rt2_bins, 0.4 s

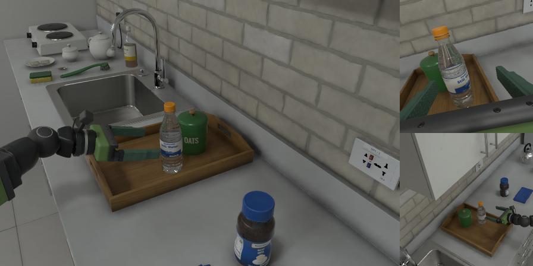R 335 679 140, 74 63 -26, 65 -76 0, 110. Camera 662 -37 636, -21 83 -51, 97 25 1

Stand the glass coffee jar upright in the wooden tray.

0 188 80 115 122 139 85 0
